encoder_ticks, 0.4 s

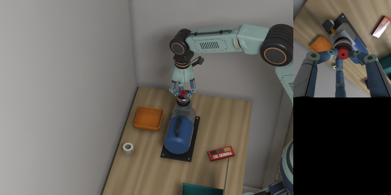R joints 36 13 92 7 66 -126, 393 -272 214, 0 0 -100, 3 100 0, 18, tips 0 -18 146, 11 17 146, -13 -1 143. Torso joints 177. Camera 666 1020 1567, -7 -69 -72, -99 15 -4
2453,2200,3095,2128,2797,610,18,0,-18,146,11,17,146,-13,-1,143,177

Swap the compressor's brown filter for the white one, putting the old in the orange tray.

2457,2195,3102,2128,2798,175,4,-1,2,136,-1,-13,132,11,3,131,177
